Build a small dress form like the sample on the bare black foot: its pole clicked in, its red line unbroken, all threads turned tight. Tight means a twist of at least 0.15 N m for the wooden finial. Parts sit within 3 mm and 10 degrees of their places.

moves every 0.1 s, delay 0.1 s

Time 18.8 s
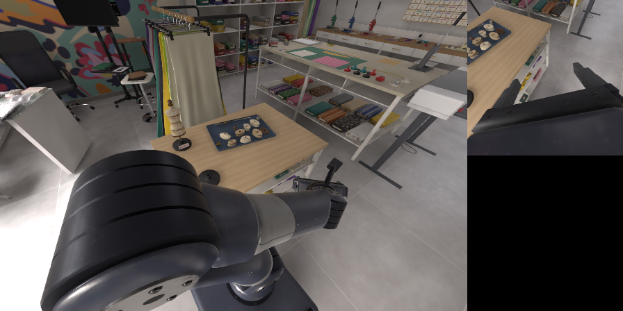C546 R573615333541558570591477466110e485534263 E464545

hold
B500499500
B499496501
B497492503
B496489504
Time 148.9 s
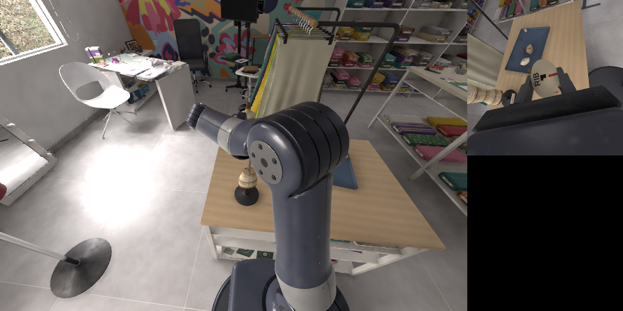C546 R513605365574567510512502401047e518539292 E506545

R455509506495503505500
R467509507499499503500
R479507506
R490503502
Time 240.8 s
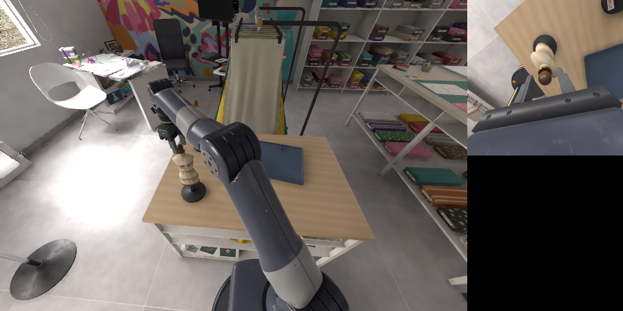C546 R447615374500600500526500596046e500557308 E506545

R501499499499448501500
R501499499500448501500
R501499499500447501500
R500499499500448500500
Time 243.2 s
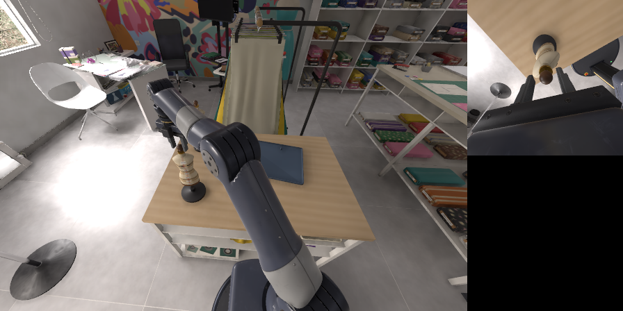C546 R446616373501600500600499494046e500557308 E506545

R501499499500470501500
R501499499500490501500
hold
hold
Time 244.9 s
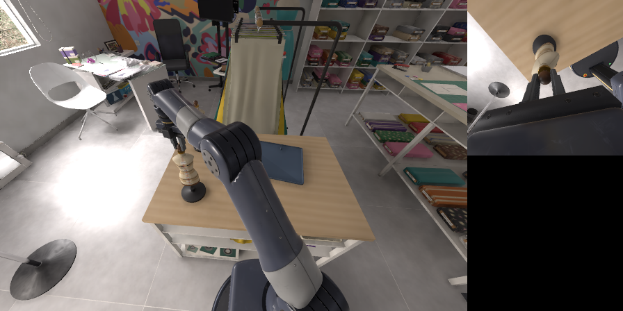C546 R447616373500600500586500449024e501557308 E506545

R501499499500553500500
R501499499500554499500
R501499499500553499500
R501499499501553500500
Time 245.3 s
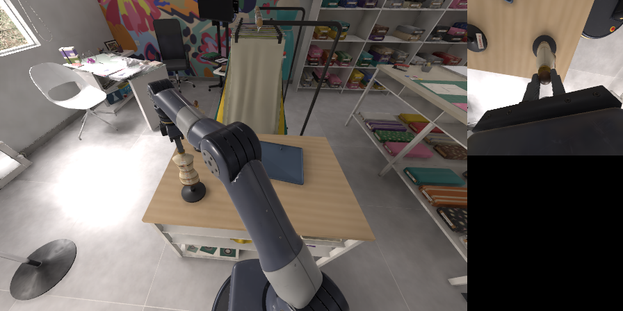C546 R447616373500600500522500402024e501557308 E506545

R501499499501554500500
R501499499500554500500
R501499499500553499500
R501499499500553499500
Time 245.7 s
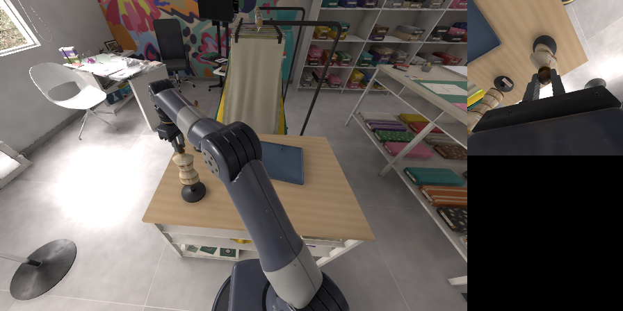C546 R447616373500600499443500418024e501557308 E506545

R501499499501553500500
R501499499501554500500
R501499499501554499500
R501499499501554499500
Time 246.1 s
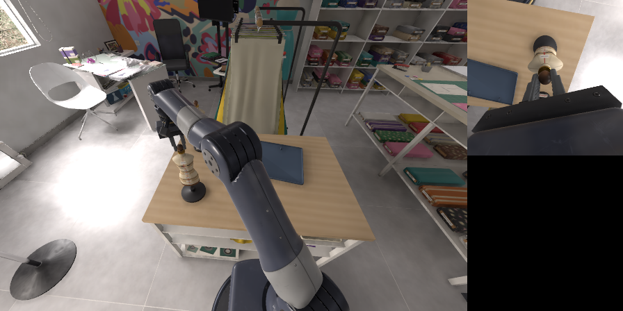C546 R447616373500600500401500485024e501557308 E506545

R501499499501553500500
R501499499500554500500
R501499499500553500500
R501499499501554499500
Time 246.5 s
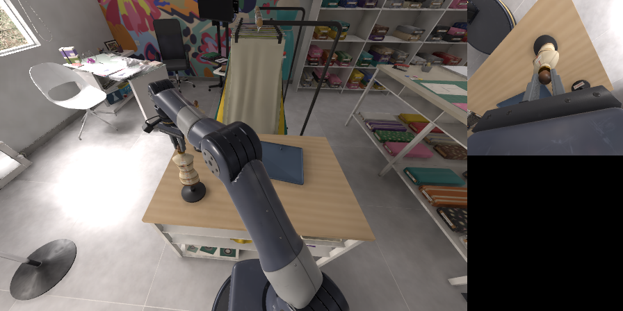C546 R447616373499600500421500562024e501557308 E506545

R501499499501554499500
R501499499500554500500
R501499499500554500500
R501499499501553500500
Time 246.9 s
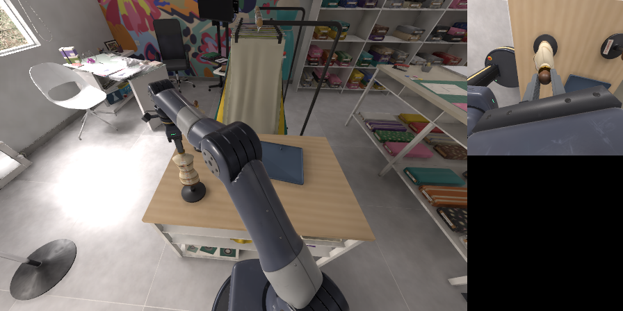C546 R447616373500600500492500600024e501557308 E506545

R501499499501549499500
R501499499500530500500
R501499499500511500500
hold
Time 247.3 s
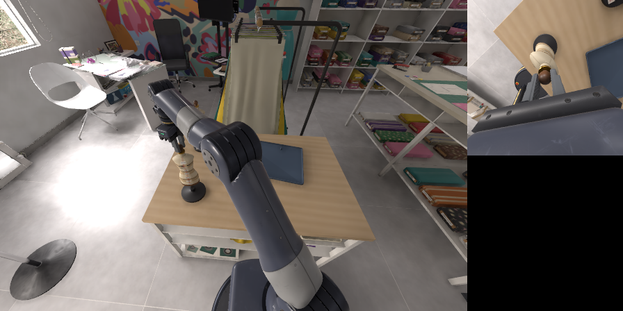C546 R447616373500600500539500592024e501557308 E506545

hold
R501499499500500500510
hold
hold
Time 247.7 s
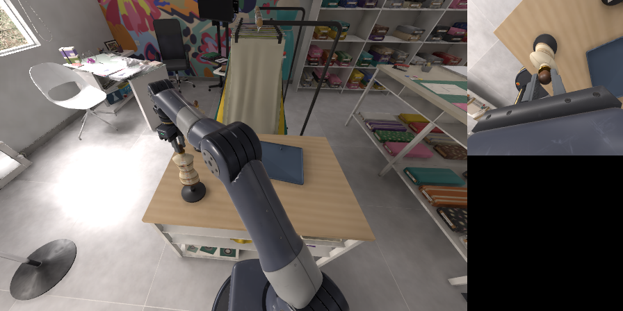C546 R447616373500600500539500592034e501557308 E506545

hold
R501499499500496500500
R501499499500477500500
R501499499500457501500
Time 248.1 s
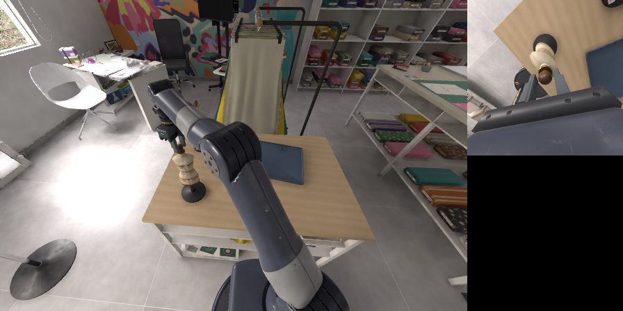C546 R447616373500600500516500599034e501557308 E506545

R501499499500448501500
R501499499500446500500
R500499499500446500500
R500499499499447501500
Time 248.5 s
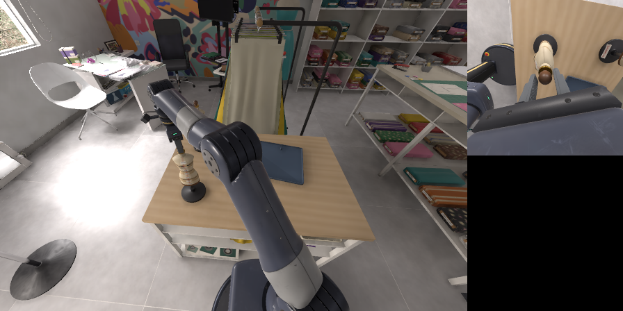C546 R447616373500600500439500579034e501557308 E506545

R501499499499447501500
R502500499500446500500
R501499499500446500500
R501499499500447500500
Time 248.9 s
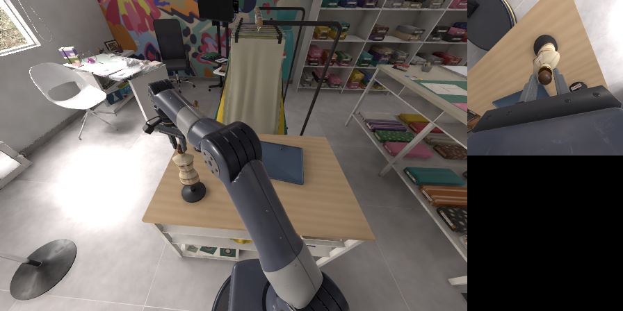C546 R447616373500600500402500519034e501557308 E506545

R501499499499447501500
R501499499499446501500
R501499499500447500500
R501499499500447500500
